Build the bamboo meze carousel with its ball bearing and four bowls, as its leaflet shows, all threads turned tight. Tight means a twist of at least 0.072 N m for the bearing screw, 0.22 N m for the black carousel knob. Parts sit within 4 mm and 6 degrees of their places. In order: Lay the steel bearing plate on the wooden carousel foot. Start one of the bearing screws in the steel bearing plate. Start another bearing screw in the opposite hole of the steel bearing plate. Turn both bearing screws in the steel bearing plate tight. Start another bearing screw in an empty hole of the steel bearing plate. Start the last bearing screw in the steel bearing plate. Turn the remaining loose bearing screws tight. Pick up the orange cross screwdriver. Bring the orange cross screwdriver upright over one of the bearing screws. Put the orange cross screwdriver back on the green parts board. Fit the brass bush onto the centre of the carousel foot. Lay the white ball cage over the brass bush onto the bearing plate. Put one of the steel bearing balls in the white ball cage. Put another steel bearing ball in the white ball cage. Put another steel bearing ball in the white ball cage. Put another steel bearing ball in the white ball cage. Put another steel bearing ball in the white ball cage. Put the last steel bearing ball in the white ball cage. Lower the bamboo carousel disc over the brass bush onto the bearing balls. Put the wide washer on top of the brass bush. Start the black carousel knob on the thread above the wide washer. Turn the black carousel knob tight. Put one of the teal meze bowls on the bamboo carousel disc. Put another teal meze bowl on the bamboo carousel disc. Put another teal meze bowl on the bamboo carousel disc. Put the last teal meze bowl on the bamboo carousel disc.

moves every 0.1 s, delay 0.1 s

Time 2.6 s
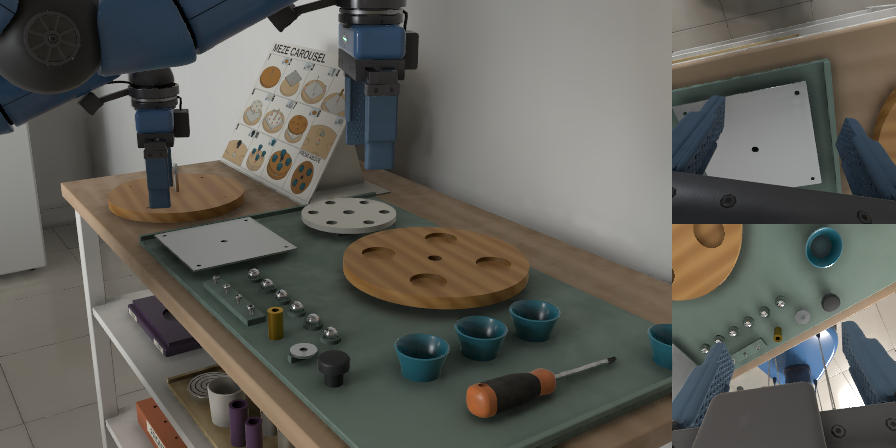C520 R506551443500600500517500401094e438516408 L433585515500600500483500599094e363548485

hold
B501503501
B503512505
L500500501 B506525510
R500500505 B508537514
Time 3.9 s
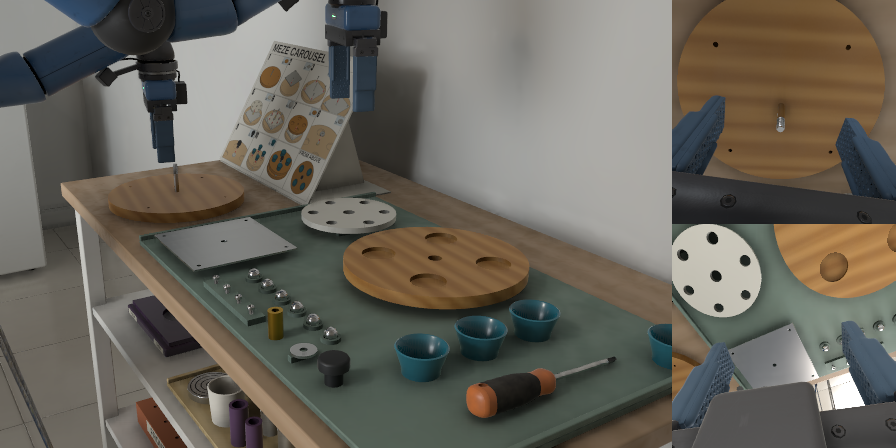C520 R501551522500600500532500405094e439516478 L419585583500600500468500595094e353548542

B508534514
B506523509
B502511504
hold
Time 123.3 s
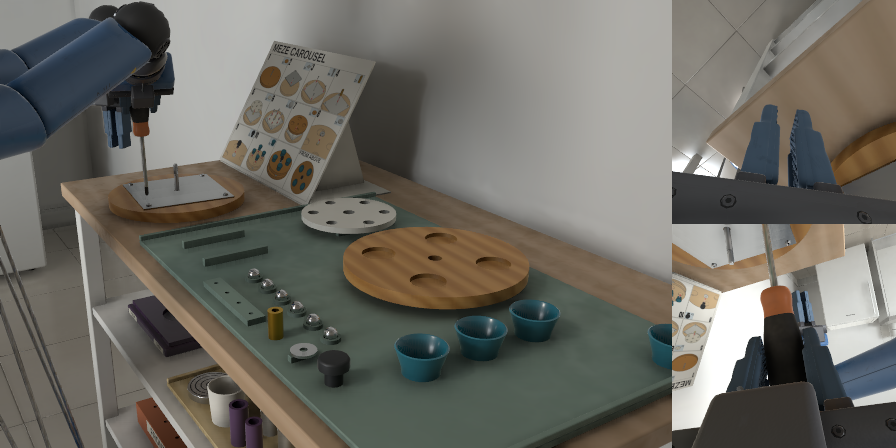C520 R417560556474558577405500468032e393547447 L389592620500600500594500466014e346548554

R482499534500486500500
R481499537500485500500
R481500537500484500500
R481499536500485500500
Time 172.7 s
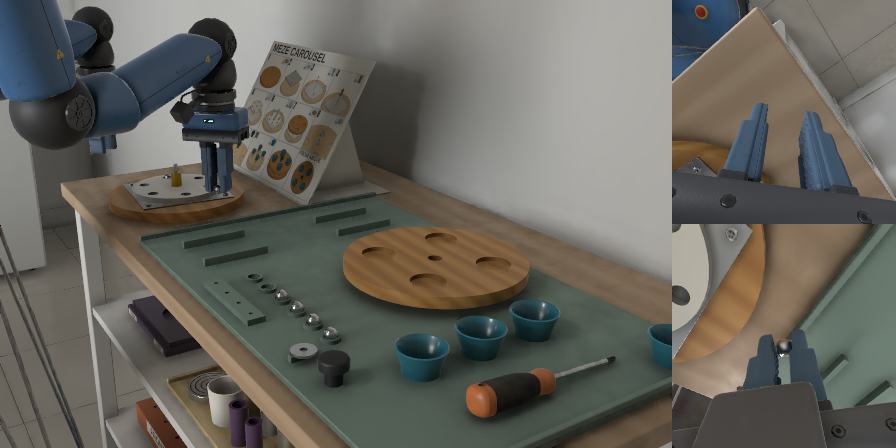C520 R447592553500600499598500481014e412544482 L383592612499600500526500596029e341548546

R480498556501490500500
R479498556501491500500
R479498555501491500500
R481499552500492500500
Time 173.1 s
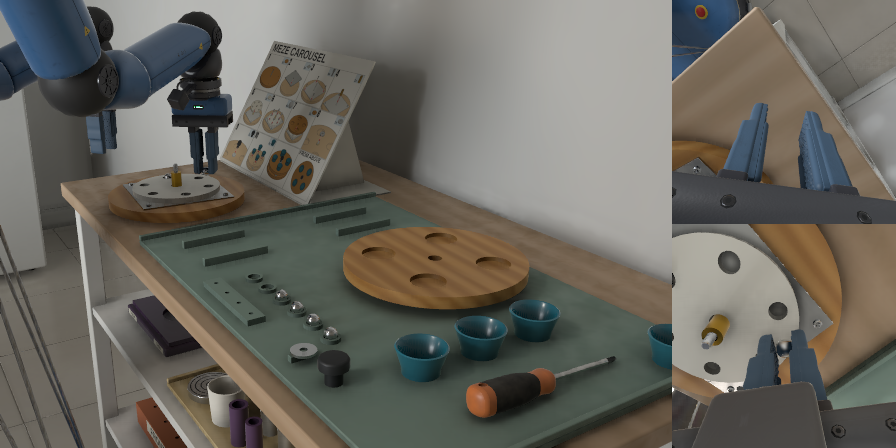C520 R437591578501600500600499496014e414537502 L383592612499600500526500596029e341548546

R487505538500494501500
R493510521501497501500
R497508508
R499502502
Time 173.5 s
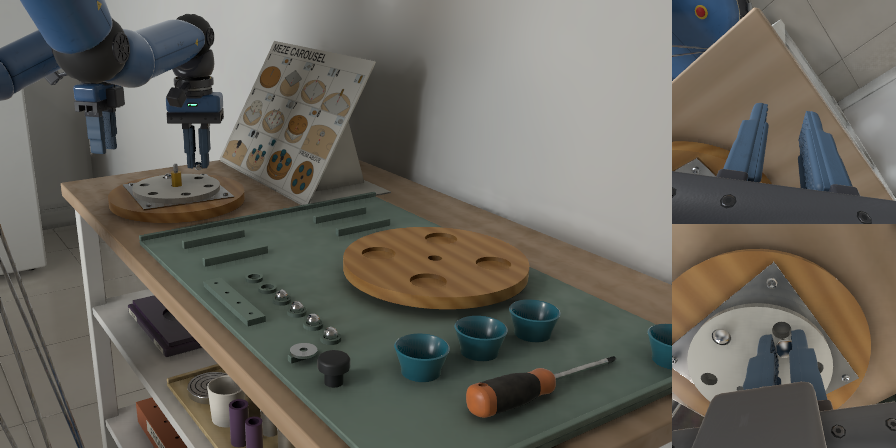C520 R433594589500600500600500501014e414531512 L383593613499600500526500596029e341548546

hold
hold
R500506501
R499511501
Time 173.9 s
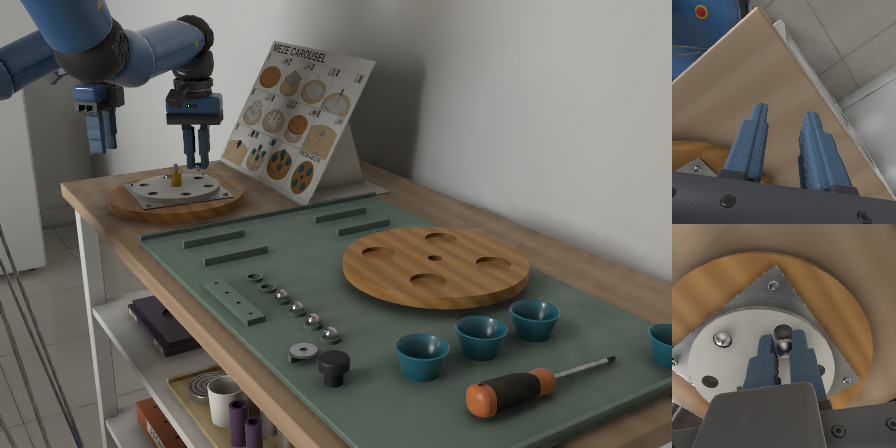C520 R433596589500600500600500501014e414530512 L383592612499600500526500596029e341548546

R499511501
R500508500500500500510
R501504500500499500509
hold
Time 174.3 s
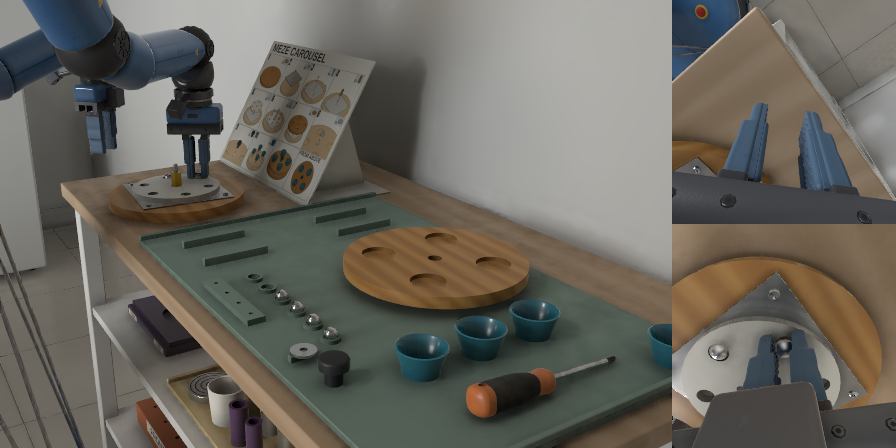C520 R433599590500600499600500502014e414530513 L383592612499600500526500596029e341548546

hold
hold
hold
hold
hold
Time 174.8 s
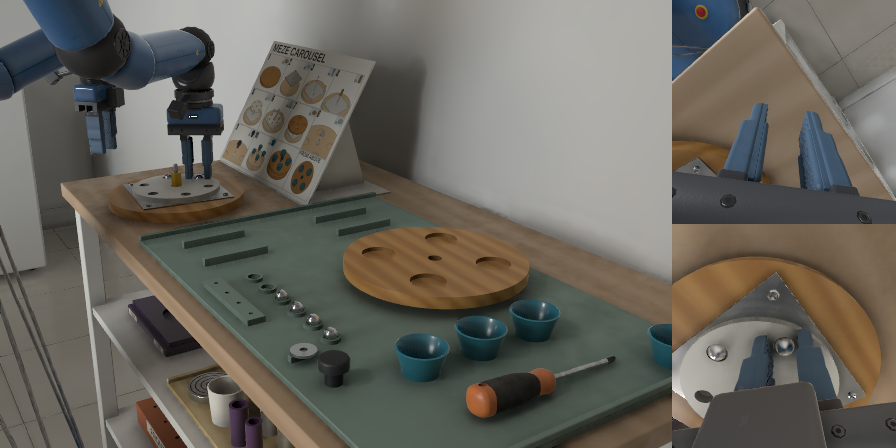C520 R433599590500600500600500502023e414530513 L383592612499600500526500596029e341548546

hold
R499500500
hold
R499499500
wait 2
R500489499
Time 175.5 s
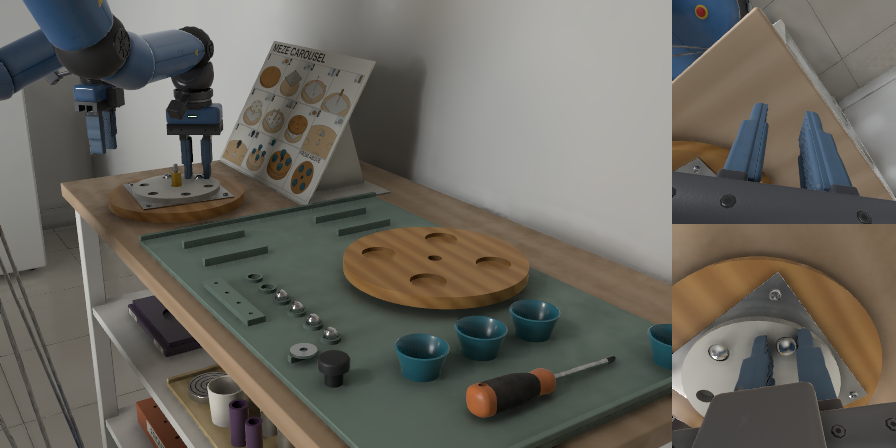C520 R433599590500600500600500502023e414530513 L383592612499600500526500596029e341548546

R501479497500501500500
R506479483500503500500
R512485467500505500503
R518492455500507500500
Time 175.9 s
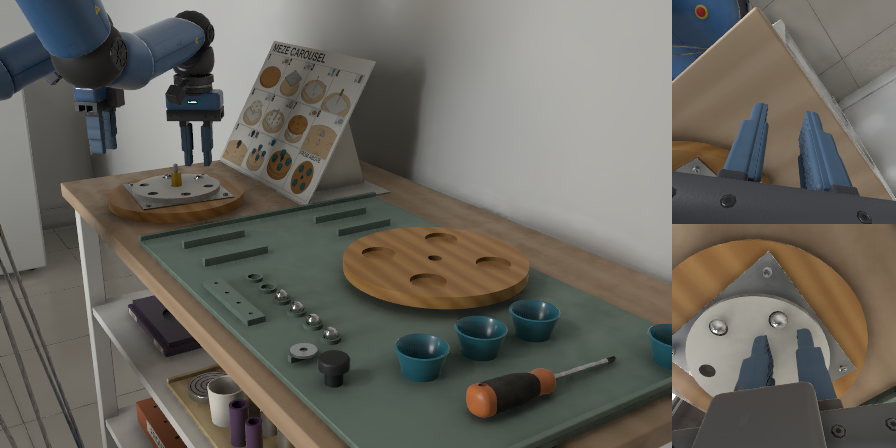C520 R436591582500600500600500498023e414535505 L383593613500600500526500596029e341548546

R521499448500508500505
R521503445500509500500
R521503445499510500500
R521502445499511500500
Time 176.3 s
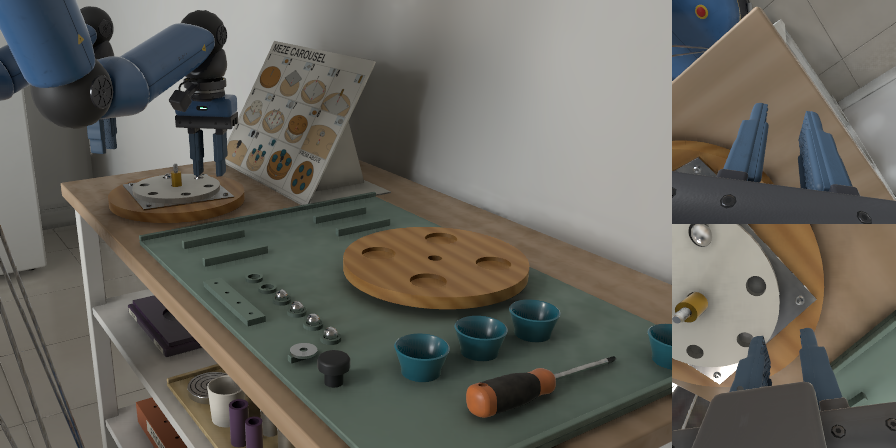C520 R445591559500600501599500484028e413543486 L383592612500600500526500596029e341548546

R521502445499512500500
R520503445499513500500
R521503445499514499500
R521503445499516499500
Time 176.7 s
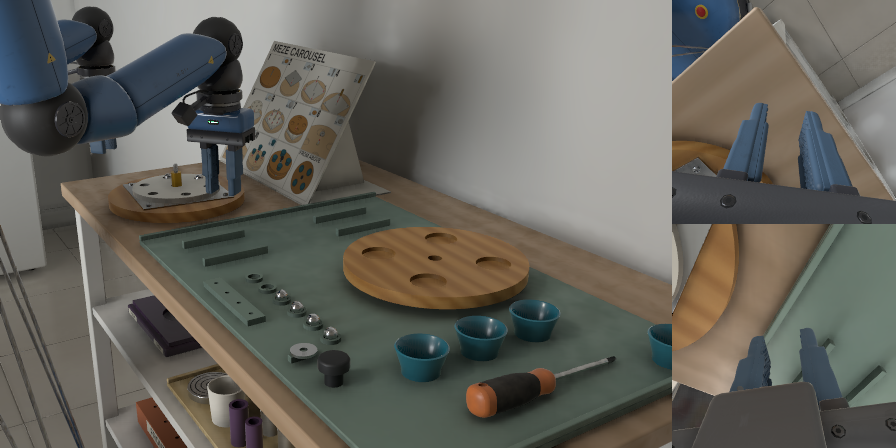C520 R455592535500600500594500465028e409547471 L383592612500600500526500596029e341548546

R521503445499517500500
R521502445499518500500
R521502445499519500500
R521503446500520500500
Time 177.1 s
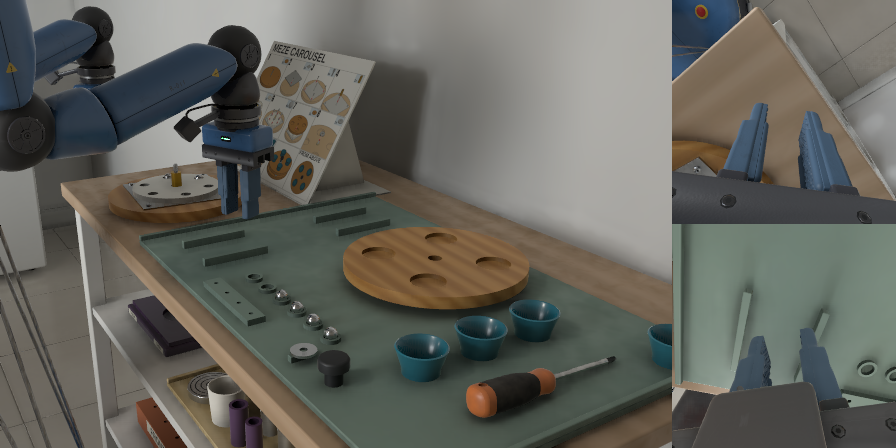C520 R464592511499600500581501441028e403548461 L383592612500600500526500596029e341548546

R521503446499520499500
R521502445499521499500
R521502445499521500500
R522502446499521500500
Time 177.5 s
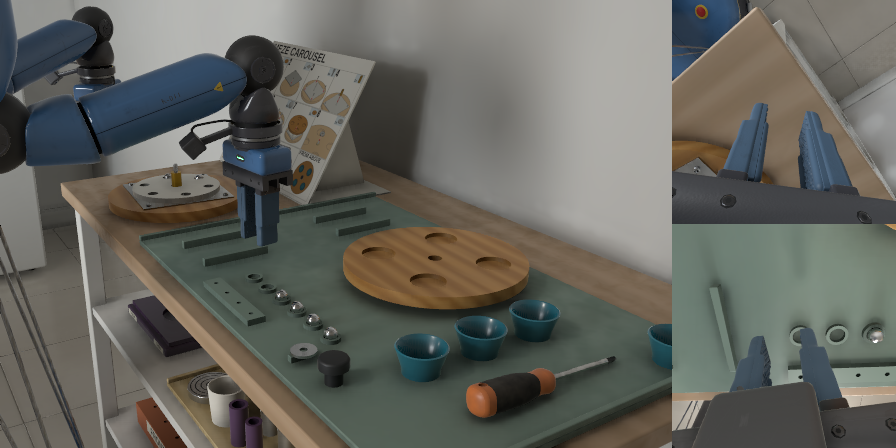C520 R473593487499600501558501419028e400548459 L383592612500600500526500596029e341548546

R520503449499520499500
R514509463499514499500
R508513479499508500500
R504509490499504500500
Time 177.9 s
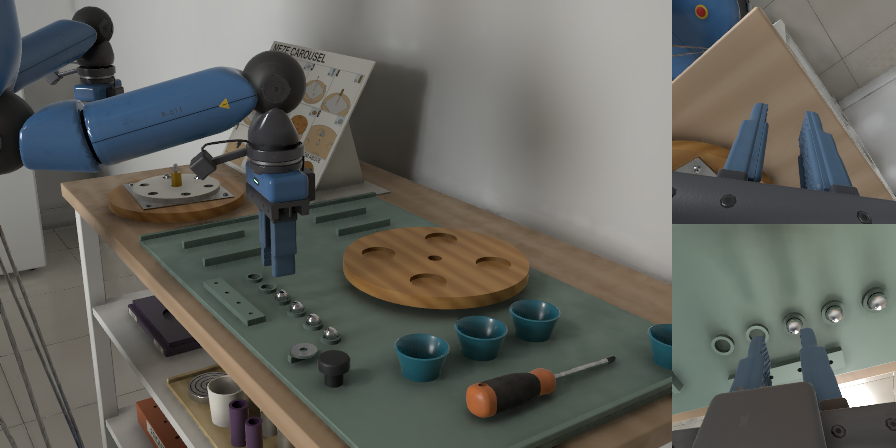C520 R480597470500600501539501408028e401548460 L383592612500600500526500596029e341548546

hold
R500500500
hold
R500501500
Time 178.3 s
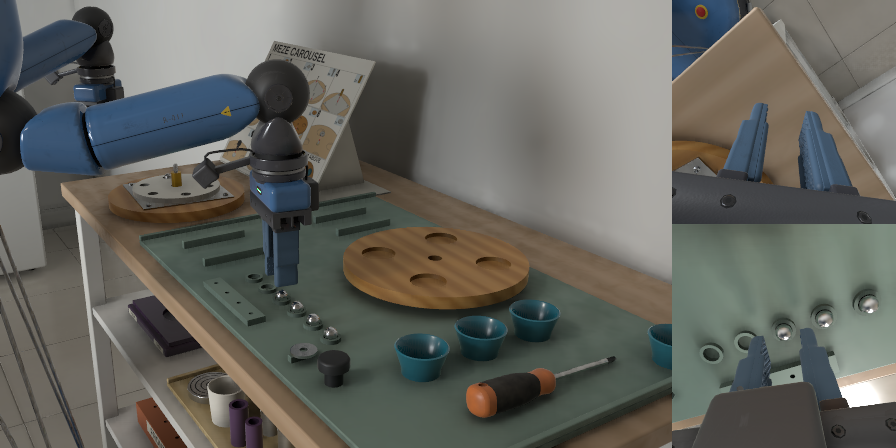C520 R480598470500600500538500407028e401548460 L383592612500600500526500596029e341548546

R500507500
R499512501
R499513501
R500512500
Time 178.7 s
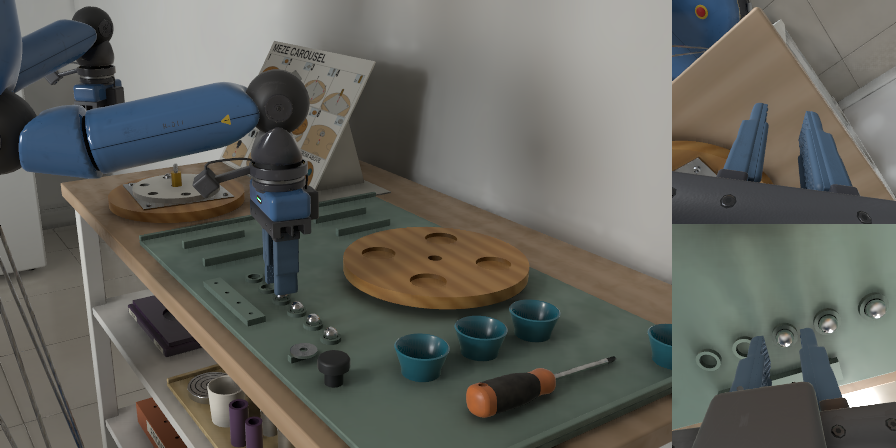C520 R480602470500600500538500407028e401548460 L383592612499600500526500596029e341548546

R500507499
R500502500
R500500500
R500500500500500500472
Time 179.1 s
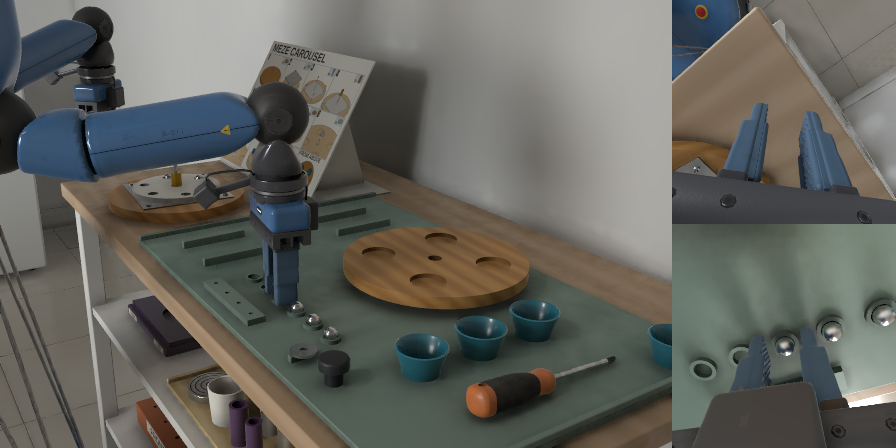C520 R480604470500600500538500407028e401548460 L383592612499600500526500596029e341548546

hold
hold
R500499500
hold
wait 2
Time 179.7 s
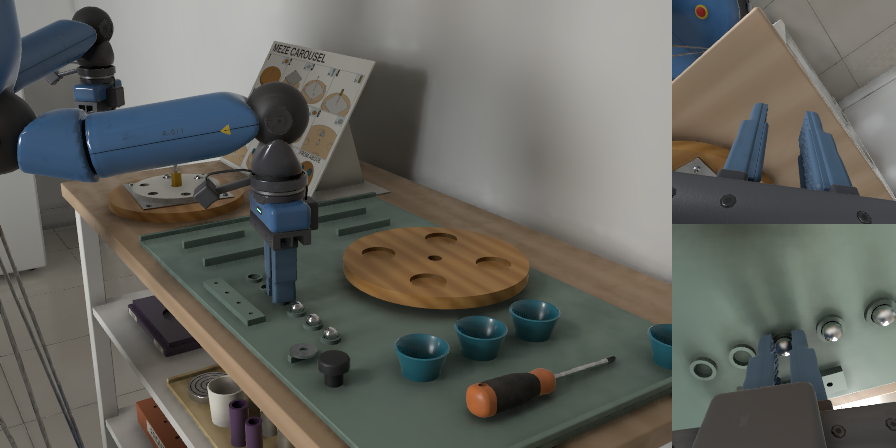C520 R480604470500600500538500407014e401548460 L383592612499600500526500596029e341548546

hold
R500489500
R498479503500499500500
R490478515500494500500
R481482529500488500500
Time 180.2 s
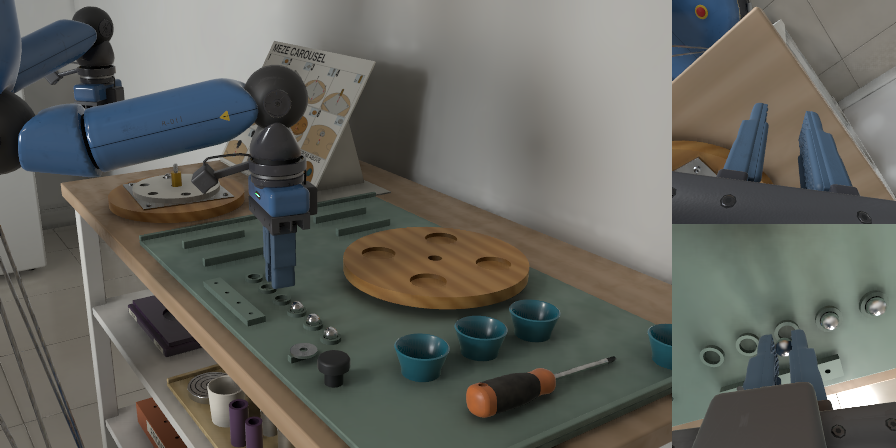C520 R478597473500600500542500409014e400548459 L383592612499600500526500596029e341548546

R475489540500483500500
R470496547500480501500
R469498549500478501500
R469499548501477501500
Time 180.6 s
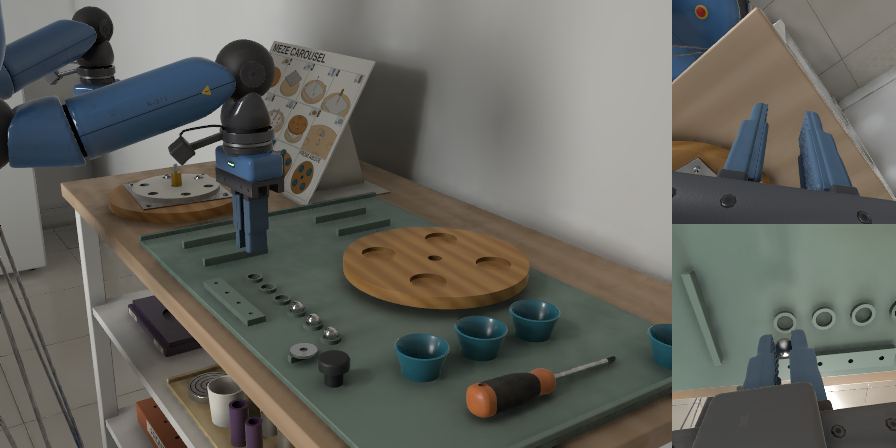C520 R466594492500600499566499425014e395548457 L383592612499600500526500596029e341548546

R469499549501477500500
R469499549501477500500
R470498549501478501500
R470498549501479501500
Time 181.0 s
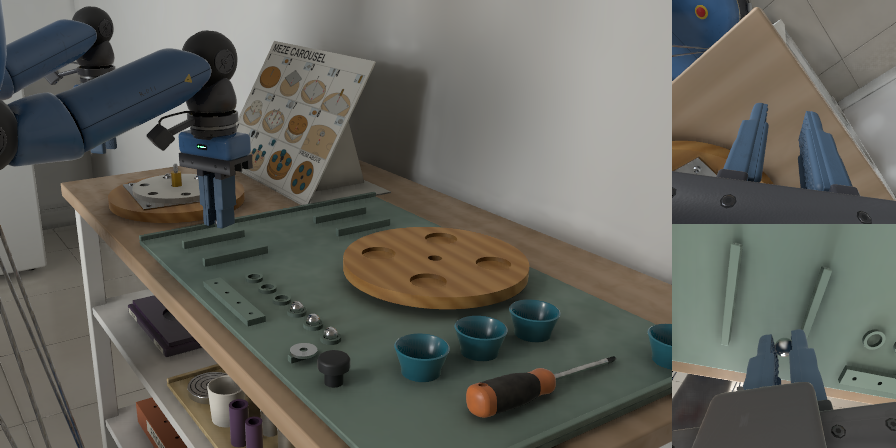C520 R452593514501600499588499452014e398548456 L383592612499600500526500596029e341548546

R469499549501479501500
R469499550501480501500
R469498550501482501500
R469498549500483501500
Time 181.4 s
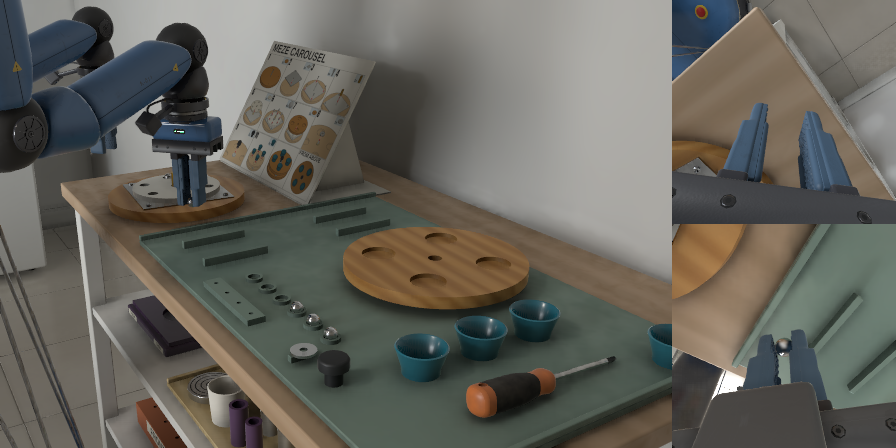C520 R438592536500600500598499481014e404548465 L383592612499600500526500596029e341548546

R469498549500485501500
R469498550501486500500
R469498550501487500500
R469498550501488501500
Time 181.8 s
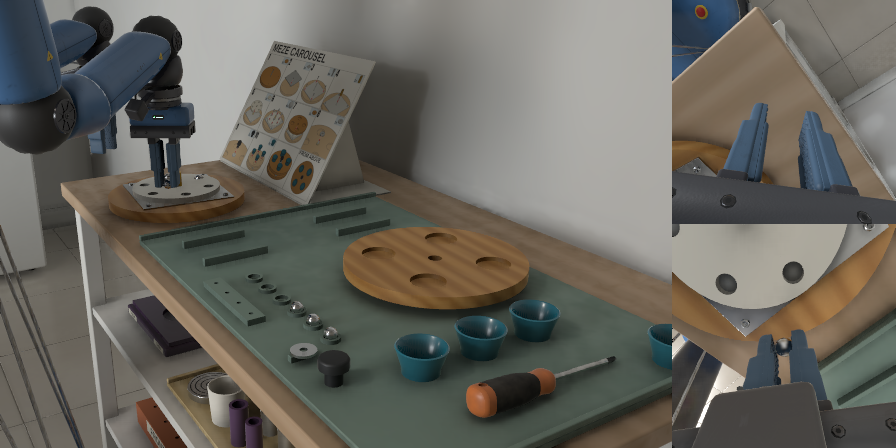C520 R424592557501600499600499503014e406546481 L383592612499600500526500596029e341548546

R470498549501489501500
R472500545500491500500
R479506533500494500500
R488510519501496501500
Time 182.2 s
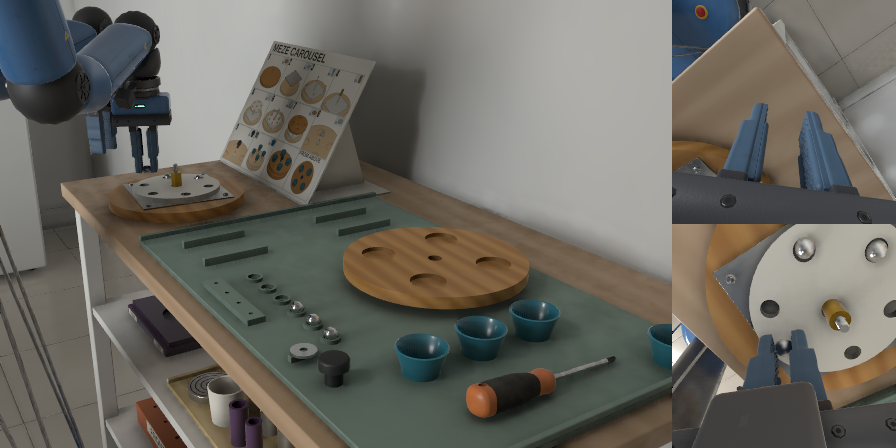C520 R412593576501600499599500516014e404540497 L383593612499600500526500596029e341548546

R496507508
R499502502
hold
hold
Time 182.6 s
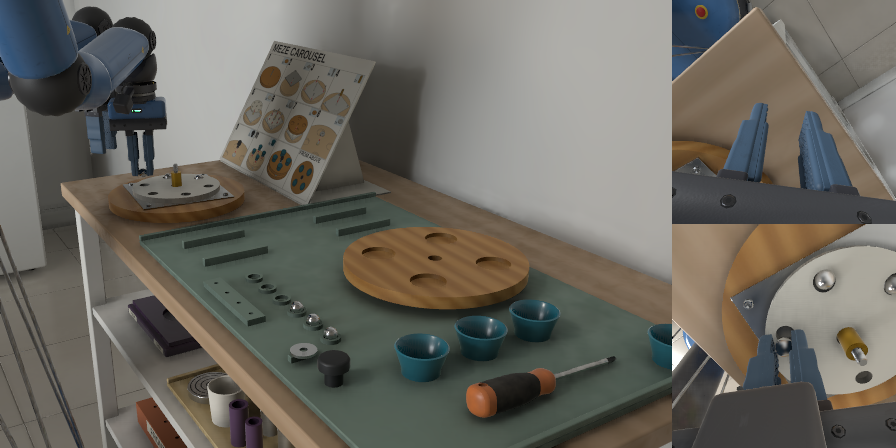C520 R411595578500600500598500518014e404539498 L383592612499600500526500596029e341548546

R501505500
R501511499
R501511499
R501509500500500500510
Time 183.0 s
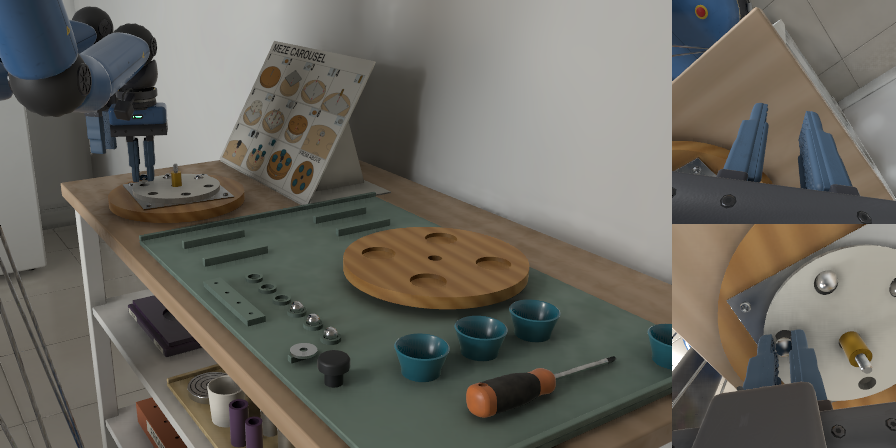C520 R411598578500600500598500518014e404540498 L383593612500600500526500596029e341548546

R500505500500500500509
hold
hold
hold
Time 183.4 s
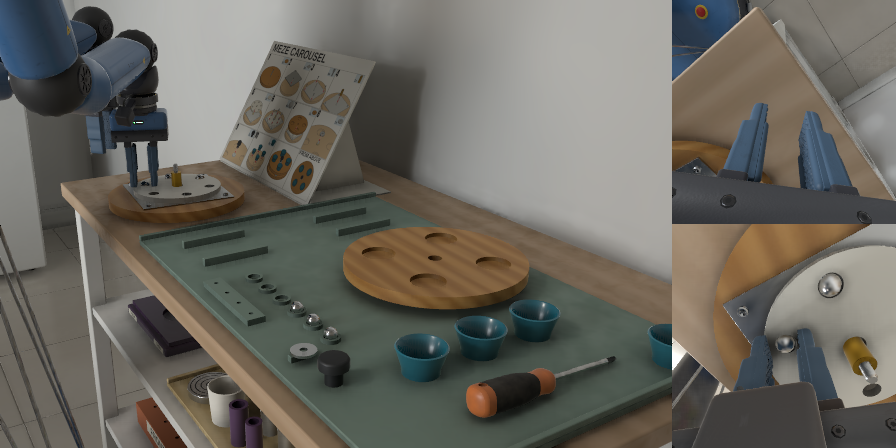C520 R411599578500600500598500518023e404540498 L383592612499600500526500596029e341548546

hold
hold
hold
hold
R501488499
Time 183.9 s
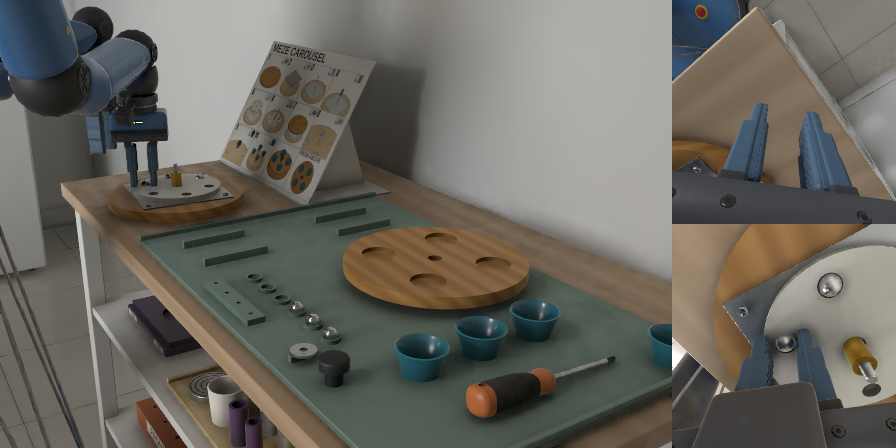C520 R411599578500600500598500518023e404540498 L383592612499600500526500596029e341548546

R503477496500502500500
R512479482500508500500
R522487465500513500503
R529494453500518500500
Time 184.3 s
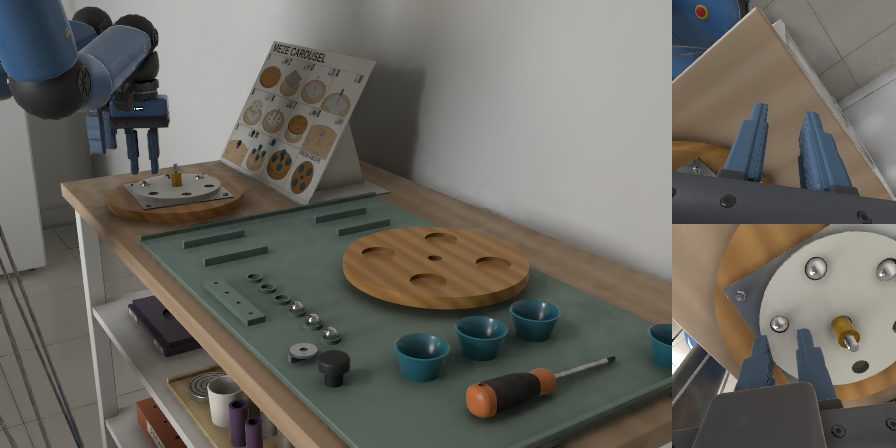C520 R415592572500600500600500510023e405543491 L383593613500600500526500596029e341548546

R532499448500521500505
R533502447499523500500
R533503448499524500500
R533502449499525499500
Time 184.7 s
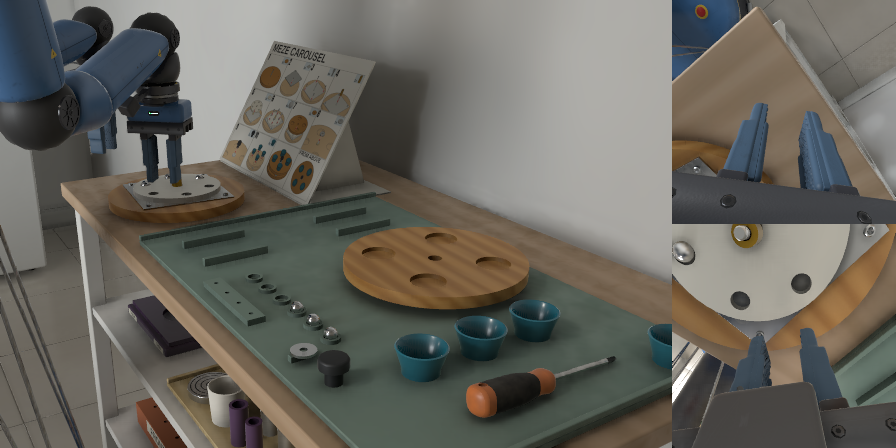C520 R429591550499600500597501477028e405547472 L383592612500600500526500596029e341548546

R533502448499527499500
R533502447499529500500
R533502447499530500500
R533502447499531499500
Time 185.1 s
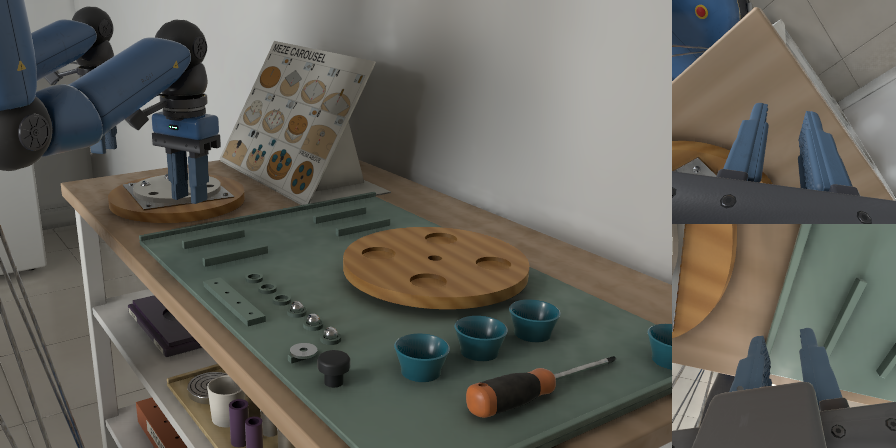C520 R444592527499600500579501439028e401548460 L383592612500600500526500596029e341548546

R533502447499532499500
R533502447499533499500
R533502448499534499500
R533503448499535500500
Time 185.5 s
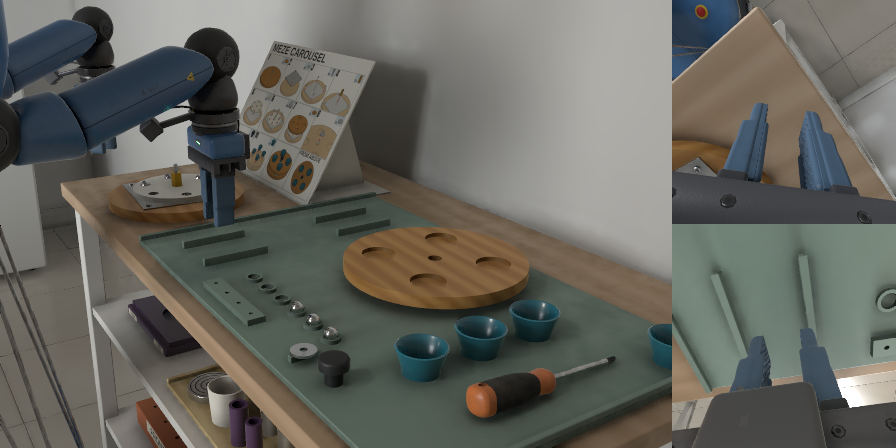C520 R458593504500600500541501409028e396548456 L383592612500600500526500596029e341548546

R533502448499535500500
R533502448499534499500
R534502447499533499500
R533502448499531499500
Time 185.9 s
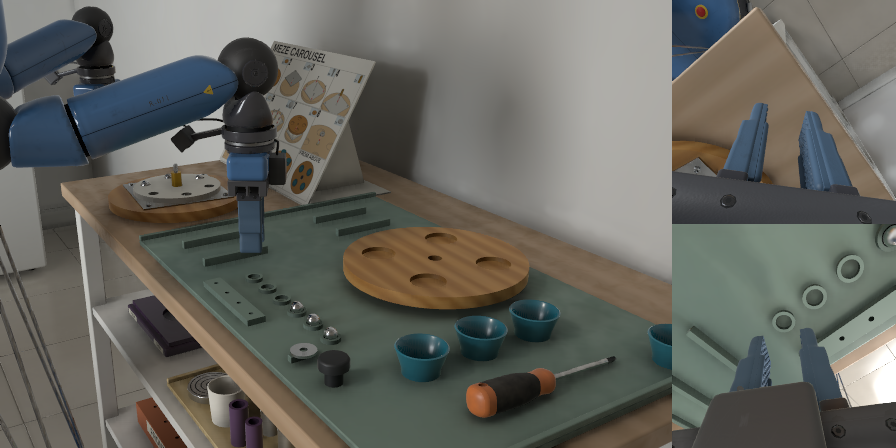C520 R473594481499600501489501401028e399548459 L383592612500600500526500596029e341548546

R531502451499528499500
R523508463499521500500
R514512478499512500500
R506509490499505499500
